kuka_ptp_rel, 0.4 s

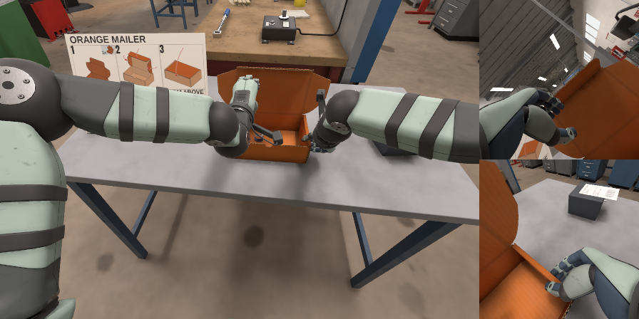R joints 123 20 55 89 60 4 74, 635 -132 57, 53 51 -68, 25 -86 -45, 11, tips 12 25 104, 17 47 105, 4 50 105, -10 49 102. L joints 127 16 59 106 49 59 -4, 632 35 187, 78 -12 -62, -62 -5 -78, 37, tips 12 -15 104, 18 -64 105, 3 -64 105, -10 -64 102. Torso joints 561. Base. Camera 134 9 494, 67 9 -73, 12 -99 0

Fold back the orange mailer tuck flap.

R: PTP_REL {A1 4.61, A2 1.36, A3 0.64, A4 1.41, A5 1.66, A6 -3.26, A7 -3.09}
R: GRIP(15.7)
R: SET_thumb({thumb_x -0.4, thumb_y -4.9, thumb_z -0.2})
R: SET_index({index_x 0.1, index_y 4.4, index_z 0.4})
R: SET_middle({middle_x 0.0, middle_y 4.0, middle_z 0.1})
R: SET_ring({ring_x -0.1, ring_y 3.7, ring_z 0.2})
L: PTP_REL {A1 1.60, A2 9.78, A3 3.29, A4 -2.06, A5 -0.54, A6 -17.37, A7 -1.54}
L: GRIP(33.3)
L: SET_thumb({thumb_x 0.1, thumb_y 3.5, thumb_z 0.1})
L: SET_index({index_x 0.0, index_y -0.7, index_z 0.2})
L: SET_middle({middle_x 0.0, middle_y 2.1, middle_z -0.5})
SET_torso({t1 1.3})
